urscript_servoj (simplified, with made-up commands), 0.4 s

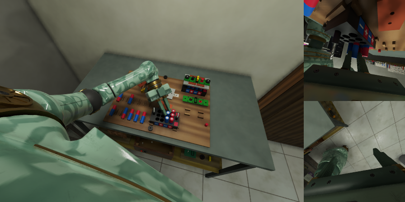R joints 8 42 12 115 152 165 114, 356 -434 145, 0 0 -100, 0 -100 0, 110. L joints 35 28 -32 75 133 -119 125, 416 144 86, -38 -73 -56, 89 -46 0, 17. Torso joints 363. Base. Head 32 55. Camera 118 39 608, 49 31 -82, 54 -84 0
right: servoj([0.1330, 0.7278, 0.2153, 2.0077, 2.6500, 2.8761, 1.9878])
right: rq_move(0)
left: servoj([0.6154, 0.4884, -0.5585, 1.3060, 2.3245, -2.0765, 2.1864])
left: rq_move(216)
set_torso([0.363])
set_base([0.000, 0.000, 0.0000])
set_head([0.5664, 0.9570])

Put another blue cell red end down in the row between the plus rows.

left: servoj([0.6122, 0.4796, -0.5573, 1.2833, 2.3113, -2.0725, 2.1640])
left: rq_move(255)
set_base([0.000, 0.000, 0.0001])
